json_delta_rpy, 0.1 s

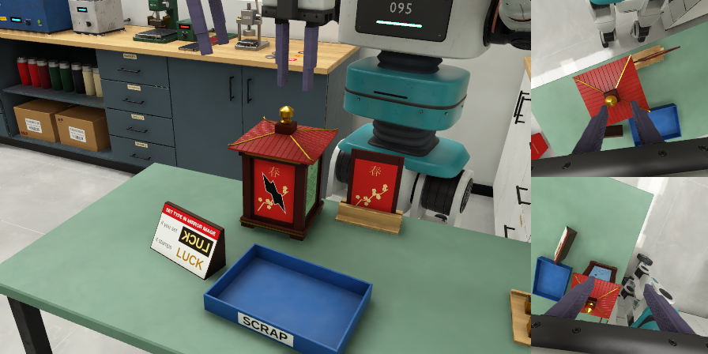R 386 -318 367, -9 18 -98, -93 -36 2, 96. L 400 -101 321, 0 1 -100, 0 100 1, 46. Base. Camera 1132 348 555, -72 -51 -46, -58 81 1

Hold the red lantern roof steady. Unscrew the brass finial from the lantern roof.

{"right": {"position": {"x": 2.6, "y": 2.8, "z": -3.5}, "rotation": {"roll": 0.1, "pitch": 2.4, "yaw": -7.5}, "grip": 0.71}}
